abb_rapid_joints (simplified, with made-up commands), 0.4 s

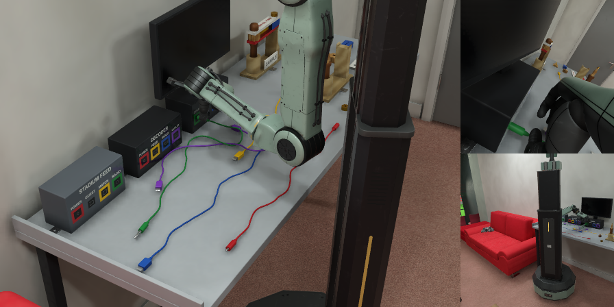R joints 39 -9 112 -43 -81 80, 314 -373 71, 12 -25 -96, -45 -88 17, 12, tips 22 34 128, 23 79 130, 8 52 90, -13 48 79. Torso joints 720. Base. Camera 142 1333 1073, 6 -83 -56, -100 -7 0
MoveAbsJ [39.2,-8.6,111.7,-43.1,-80.6,79.5], v10, fine, tool0;
g_MoveTo 12.3;
Set_thumb [22.2,34.1,128.3];
Set_index [23.2,78.6,130.3];
Set_middle [8.2,52.4,89.9];
Set_ring [-13.4,48.3,79.5];
Set_torso [719.8];
Set_base [0.0,0.0,0.0];

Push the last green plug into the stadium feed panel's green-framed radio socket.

MoveAbsJ [46.6,-12.7,122.0,-29.5,-74.5,74.5], v150, fine, tool0;
Set_thumb [22.1,34.1,128.2];
Set_index [23.2,78.4,130.3];
Set_middle [8.2,52.5,90.1];
Set_ring [-13.4,48.3,79.6];
Set_base [0.1,0.0,0.0];
